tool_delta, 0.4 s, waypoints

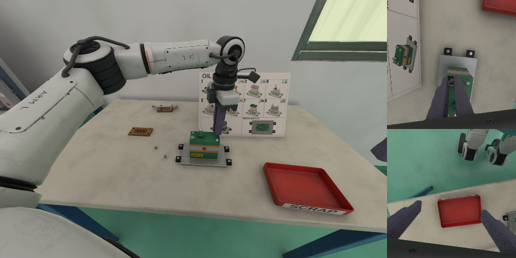R 370 157 112, -1 100 0, -92 -1 40, 128. L 89 306 379, 0 100 0, 17 0 -98, 12. Base. Head 24 38. Camera 430, 0 62 78, 100 0 0

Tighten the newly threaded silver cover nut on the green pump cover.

R500500500 L499500500500500607488 B500500500 E500500
